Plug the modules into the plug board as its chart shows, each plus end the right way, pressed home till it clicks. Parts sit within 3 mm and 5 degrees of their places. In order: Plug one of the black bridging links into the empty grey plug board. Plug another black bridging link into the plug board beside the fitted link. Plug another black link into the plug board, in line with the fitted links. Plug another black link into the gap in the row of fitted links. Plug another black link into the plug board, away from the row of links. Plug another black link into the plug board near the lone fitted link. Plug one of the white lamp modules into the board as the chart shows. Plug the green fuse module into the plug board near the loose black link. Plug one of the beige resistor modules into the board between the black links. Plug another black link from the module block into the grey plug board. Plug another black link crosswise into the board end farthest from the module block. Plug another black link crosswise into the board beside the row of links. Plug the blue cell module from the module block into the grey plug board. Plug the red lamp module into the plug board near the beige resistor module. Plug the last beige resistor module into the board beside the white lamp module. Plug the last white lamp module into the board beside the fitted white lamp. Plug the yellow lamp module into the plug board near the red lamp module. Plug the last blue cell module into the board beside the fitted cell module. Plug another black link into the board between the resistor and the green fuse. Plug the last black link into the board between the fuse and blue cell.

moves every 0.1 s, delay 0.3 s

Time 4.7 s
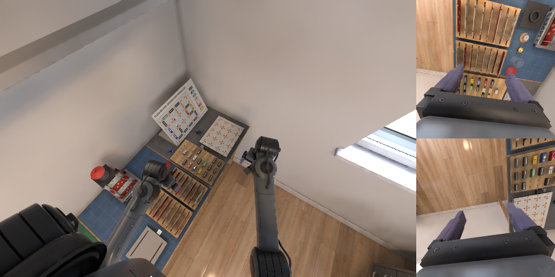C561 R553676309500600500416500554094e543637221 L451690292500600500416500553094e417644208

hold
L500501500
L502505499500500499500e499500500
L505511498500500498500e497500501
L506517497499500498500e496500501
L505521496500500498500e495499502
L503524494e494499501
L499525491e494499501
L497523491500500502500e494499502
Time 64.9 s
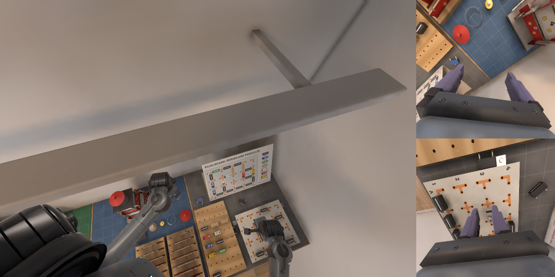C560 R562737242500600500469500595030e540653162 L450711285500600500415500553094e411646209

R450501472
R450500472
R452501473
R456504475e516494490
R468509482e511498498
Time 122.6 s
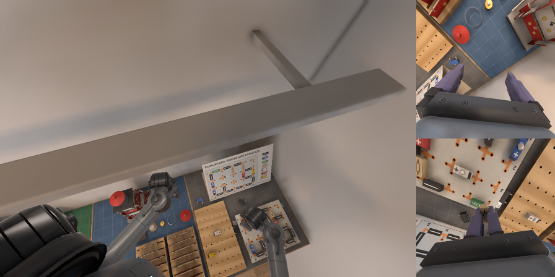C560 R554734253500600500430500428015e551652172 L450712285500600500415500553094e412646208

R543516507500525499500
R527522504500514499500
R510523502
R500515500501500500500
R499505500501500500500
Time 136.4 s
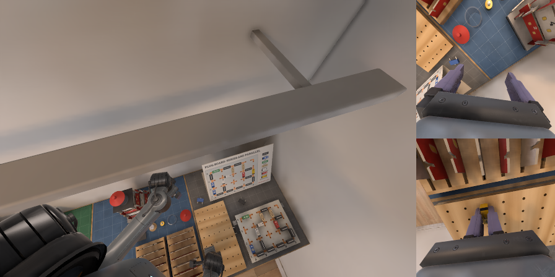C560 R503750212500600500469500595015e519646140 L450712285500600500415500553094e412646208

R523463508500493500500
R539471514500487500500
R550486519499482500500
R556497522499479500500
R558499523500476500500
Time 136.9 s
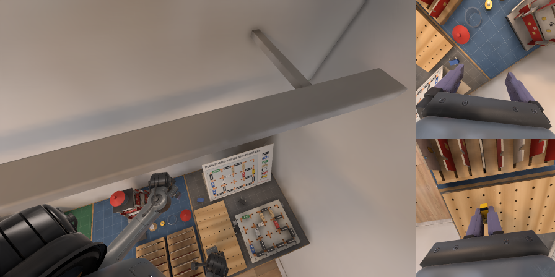C561 R508738214500600500465500593015e526645136 L450712285500600500415500553094e412646208

R558500521501475500500
R558500521501474500500
R557500521500473500500
R557500521500472499500
R557500521500472499500
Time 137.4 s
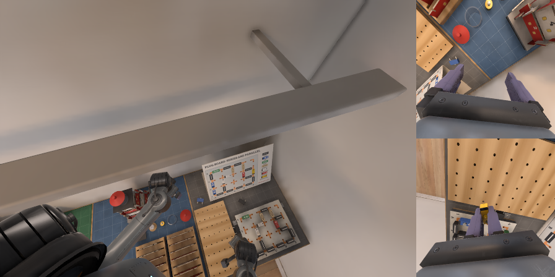C560 R541734226500600500426500568015e528648143 L450712285500600500415500553094e412646208

R557499521500473500500
R557499521500474500500
R557500521500474500500
R558500521500475500500
R558499521500477500500
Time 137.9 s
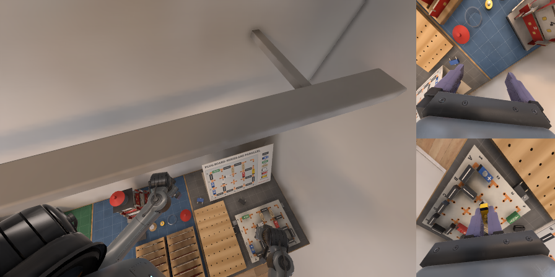C561 R572734238500600500402500521015e537653162 L450712285500600500415500553094e412646208

R555504520500479499500
R550513519500482499500
R535520513500488500500
R516523505500495500500
R502520500
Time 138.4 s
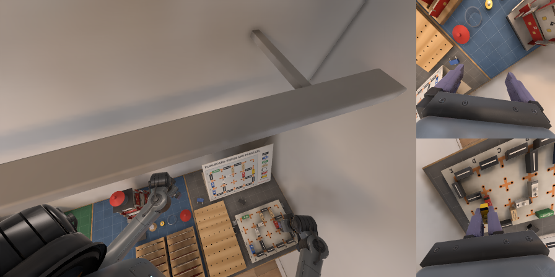C560 R600735248500600500402500480015e556651178 L450712285500600500415500553094e412646208

R499510499
hold
hold
hold
hold
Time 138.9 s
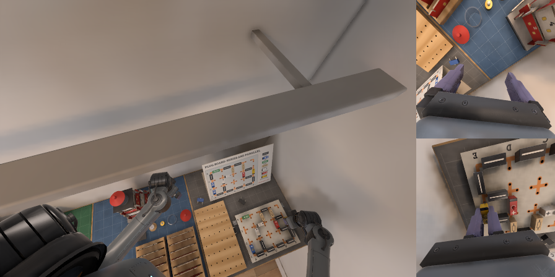C561 R610744252500600500405500469015e567646188 L450712285500600500415500553094e412646208

hold
R499501499
R499502499
R499504500
R500505501
R500506500
R500506500
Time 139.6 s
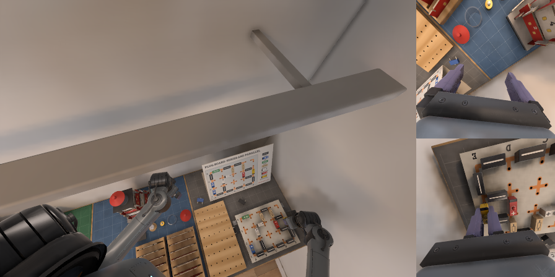C560 R609745251500600500405500470015e567646188 L450712285500600500415500553094e412646208

R500506500
R500505500
R500505500
R499507500
hold
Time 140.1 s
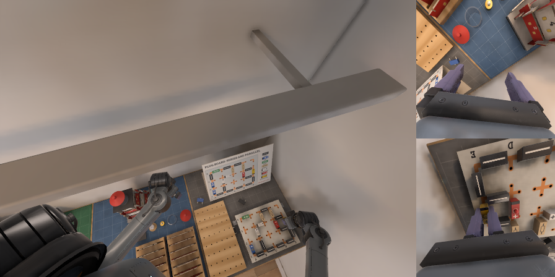C560 R609748251500600500405500470015e568645190 L450712285500600500415500553094e412646208

R500507500
hold
hold
R500504500501500500510
R500502500501500500515
R500501500
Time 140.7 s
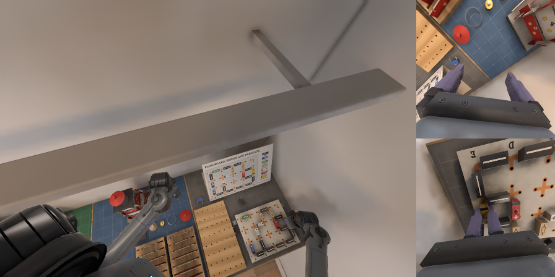C561 R609748251500600499405500469015e568645190 L450712285500600500415500553094e412646208

hold
hold
R500498500
R499490500
R499479500
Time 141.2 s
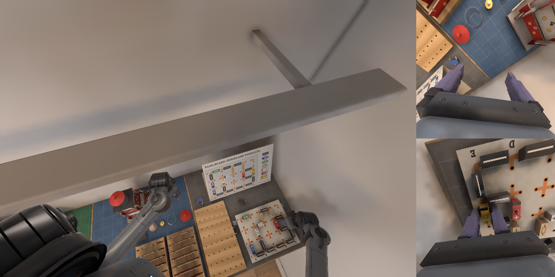C560 R609749251500600500405500469030e568645190 L450711285500600500415500553094e412646209

R495468498
R489462494
R478464488
R469469482
R465475479
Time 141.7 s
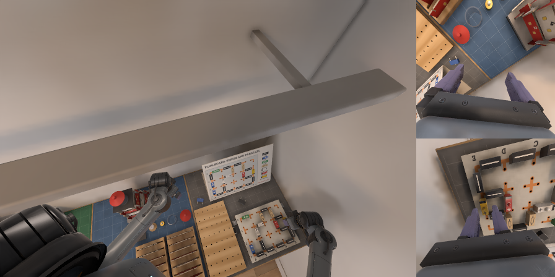C560 R608738251500600500405500469030e565647184 L450712285500600500415500553094e412646209

R466480480
R472485484
R480490488
R489495494
hold
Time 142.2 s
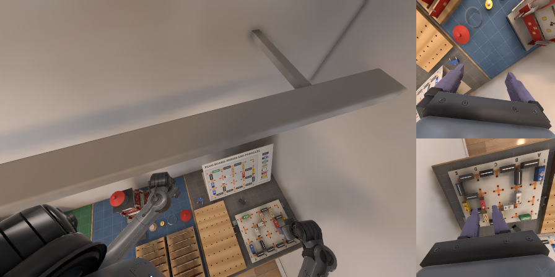C561 R590722240500600501405500469030e542654172 L450712285500600500415500553094e412646209

hold
R500500500
hold
L501501500
L505505501500501501500
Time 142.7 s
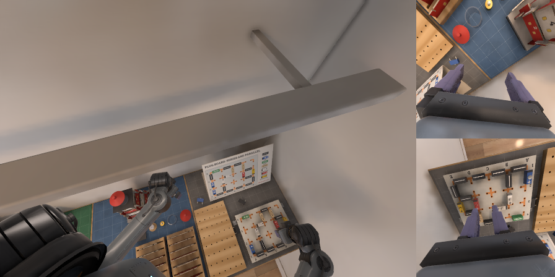C560 R588721239500600500405500469030e539654171 L450712285500600500415500553094e412646209

L510509501501502502500e497501504
L515513500502503502500e496500503
L519517497501504501500e496501505
L523519494501504500500e496502506
L524520490501504499500e496501506
L522519486500503498500e496500505
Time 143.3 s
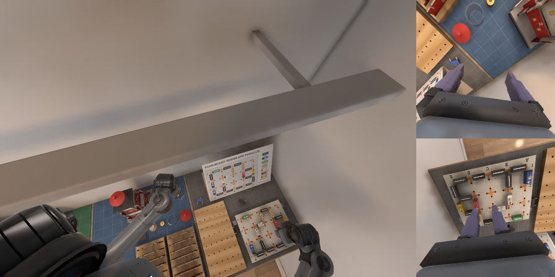C560 R588721239500600500405500469030e539654171 L454716285498600501417498556094e410647211

L519517484499503498500e497500504
L514513485498503498500e499501503
L510509490
L504504495
hold
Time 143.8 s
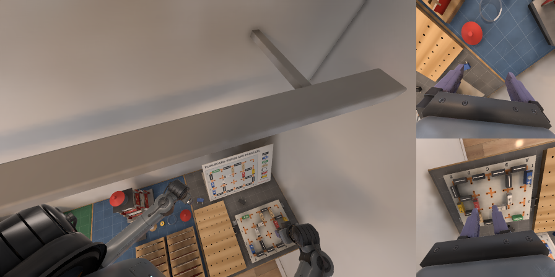C560 R588721239500600500405500469030e539654171 L466726280498600501421498561094e407647215

L500500500
hold
hold
R499500501
R496501504500501499500
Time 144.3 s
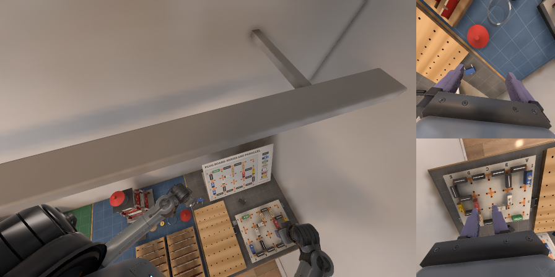C560 R588720239500600500405500469030e539654171 L468728277500600500422500562094e407647215

R491502508500503499500
R484503511500505500500
R476505515501507500500
R469508517501509499500
R462510516500510500500
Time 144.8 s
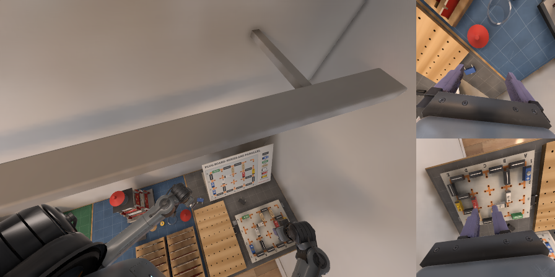C561 R585721241501600500404501472030e539654170 L468728277500600500422500562094e407647215

R456512514500511500500
R451514511501512500500e506499491
R448515504501512500500e506498490
R446516499501512501500e503498490
R446516493500511501500e502499490
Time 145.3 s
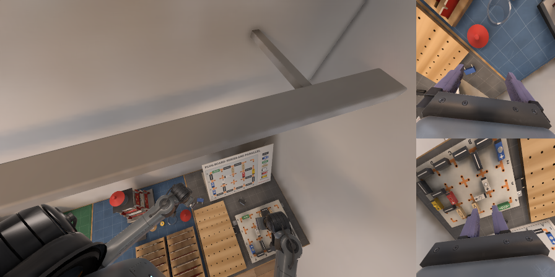C560 R565726250502600501400502491030e540654167 L468728277500600500422500562094e407647215

R450515488500511501500e502499490
R456513486500510501500e501499491
R463511486500508501500e501499492
R471509487500506501500e501499494
R480505490500504501500
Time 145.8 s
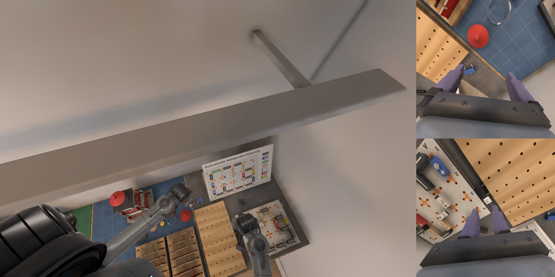C560 R534736246501600500401501515030e543653161 L468728277500600500422500562094e407647215

R490503494
R497501498
hold
hold
hold
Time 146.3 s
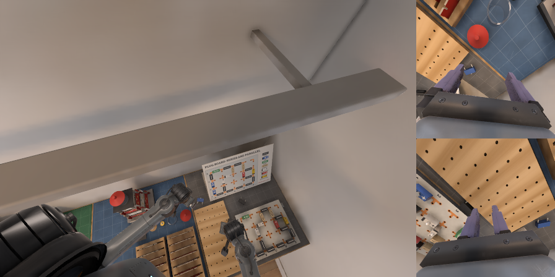C560 R525738241500600500402500521030e543652159 L468728277500600500422500562094e407647215

B501494501
B506482505
B512467510
B516456513
B517451513
B516454513
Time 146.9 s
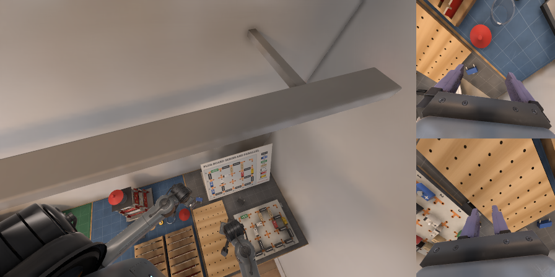C560 R531737244500600500402500522030e549651161 L474727280500600500422500563094e413646219

B513462511
R498500501 B508476507
hold
hold
hold
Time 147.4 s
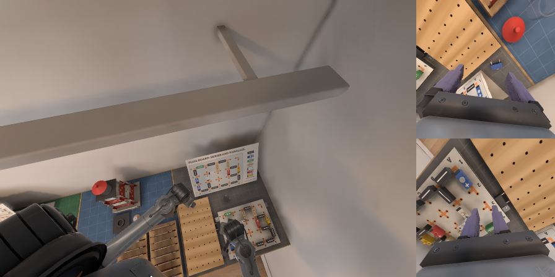C561 R527738240500600500402500520030e545652157 L470728275500600500421500562094e409647213

hold
hold
hold
R498497489506505504500 L491504501500493500460
R497495478513510509500 L481509503500486500460
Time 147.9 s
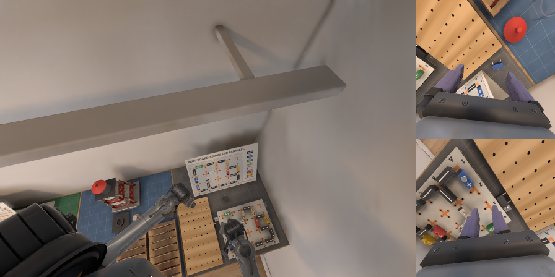C561 R529737243500600500402500521030e547651160 L472727279500600500422500563094e411646217

R496494468517513514500 L474513500500479500460
R497491470520516518500 L471515504500474500500
R497490471521516520500 L473520509500476500462
R497490472520516522500e493473455 L480525513500480500500
R497490473519515523500e500476465 L499526516501489500500
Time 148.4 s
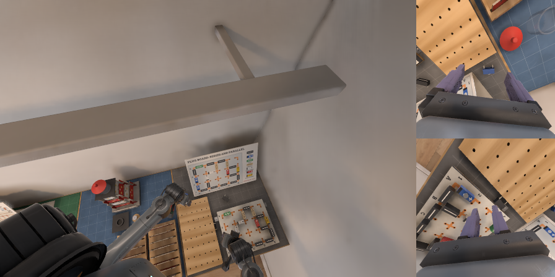C561 R527734232483595526411474537030e542644137 L462732280500600500407500537076e415645210

R497489473519514525500e501480473 L517524517
R497488471518513526500 L521519513500500501500
R497487470517511527500 L517514508
R495487466516509529500 L510507503
R495488466515508528500
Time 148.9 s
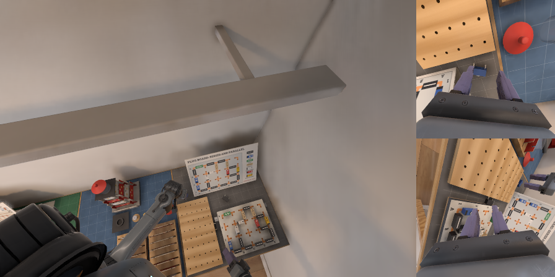C561 R525728216459565564444427540030e540632118 L463745288500600500402500519052e425649217

R492494482510505519500
R488501501506502510500 L500500500
R490503508
hold
hold
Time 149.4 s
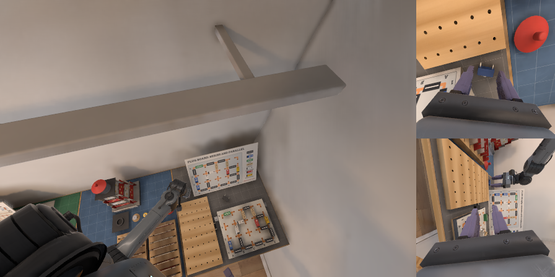C561 R522723204449532580482405526030e544631118 L465747288500600500402500519052e426650219

hold
hold
hold
L500506500
L500512500
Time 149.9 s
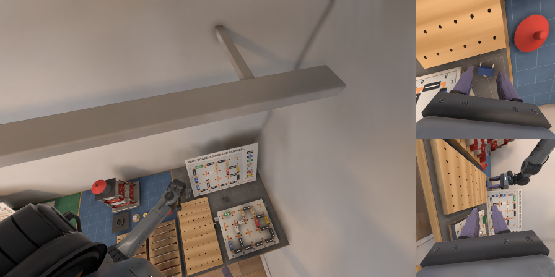C561 R520724205448530580483404525030e544634121 L465747289500600500402500519052e426650219

L500513500
L500511500
R499500500 L499507500
L500502500
hold
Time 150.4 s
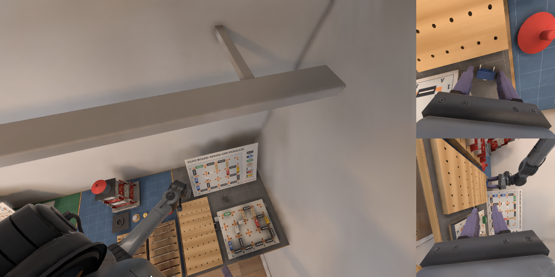C561 R521724205448530580483405525030e544634121 L465752288500600500402500519052e427650221

L500499500500500500460
L500500500500500500460
L500500500500500500460
hold
L500500500500500500460
L500500500500500500490
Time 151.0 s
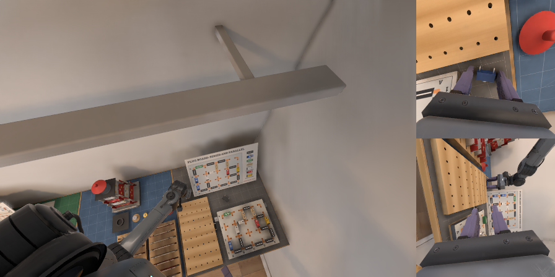C561 R520724205448530580483405525030e544634121 L465753288500600500402500519052e428650221

L500500500500500500490
L500500500500500500490
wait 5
L499487500
L500473499500501500500
L506462491499508499500
L513458481499516498500
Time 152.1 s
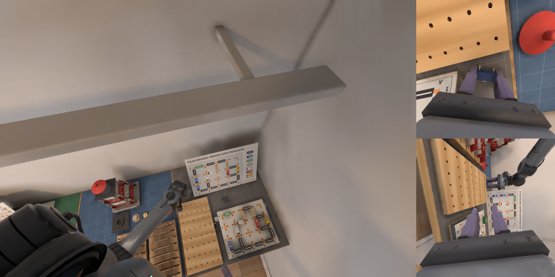C561 R520724205448530580483405525030e544634121 L465751289500600500402500519039e427650220

L520469469498524498500
L525484461497531497500
L528493460497535496500
L526496461497535496500
L524497464497535496500
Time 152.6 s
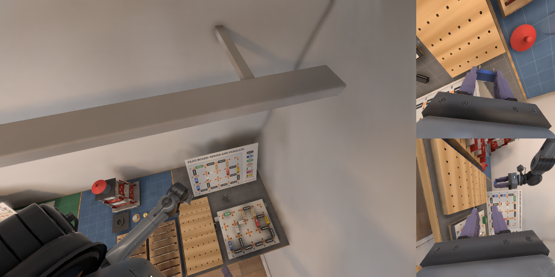C561 R520724205448530580483405525030e544634121 L473734276503600497414504551039e417647214

L523497465497535495500
L523497466498535494500
L523497466499534493500
L523497466499534493500
L522497466499534493500
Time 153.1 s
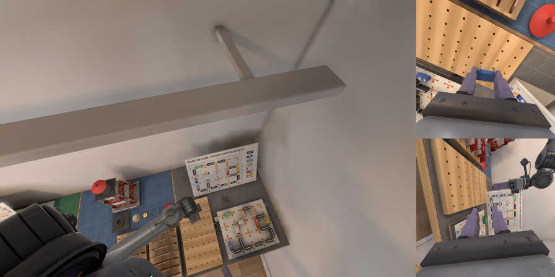C561 R520724205448530580483405525030e544634121 L487732256507599490466512593039e411646216

L523497466499534492500
L523496466499534492500
L524496464500533491500
L525496462500533491500
L526496461500533491500
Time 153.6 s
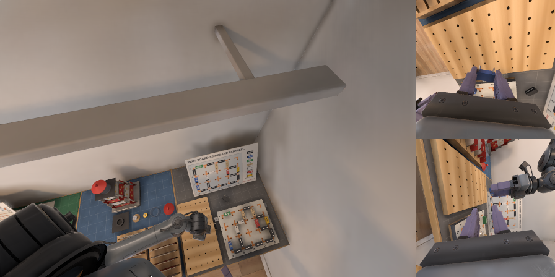C561 R520724205448530580483405525030e544634121 L498730239511598483525513596039e411647221

L528496460501531490500
L524496466501525492500
L516497475500517495500
L509499486500508497500
hold
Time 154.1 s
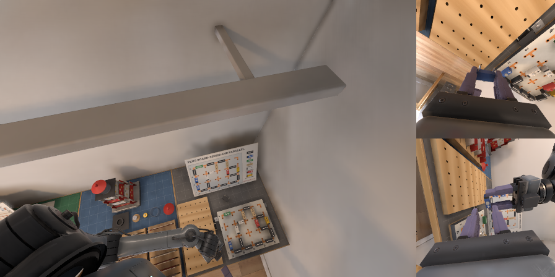C561 R520724205448530580483405525030e544634121 L512728218515596477577503564039e417651231

R500500500 L500500500500500500500
hold
R500501501
R495503508
R489505516
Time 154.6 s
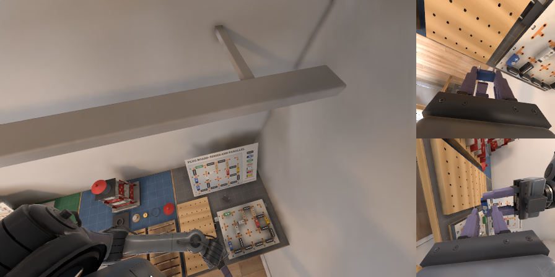C561 R520724205448530580483405525030e544634120 L515727213516596475584500554039e421652234

R487507519
R489506517500500501470
R494504509
hold
hold
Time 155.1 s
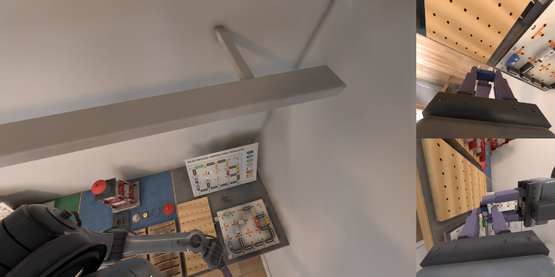C561 R516727213448529580484404524030e541637125 L515728213516596476584500554039e421652233

hold
hold
hold
hold
L500500500500500500513
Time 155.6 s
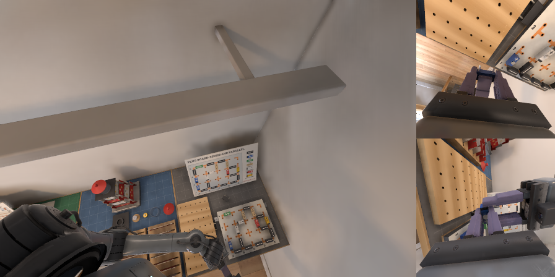C561 R515727213448529580484404525015e541638126 L515727213516596476584500555039e421652233

hold
hold
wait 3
R501499499 L499499501
R507496490499500499500 L495496509
R513494484499499496500 L491493520500501500500
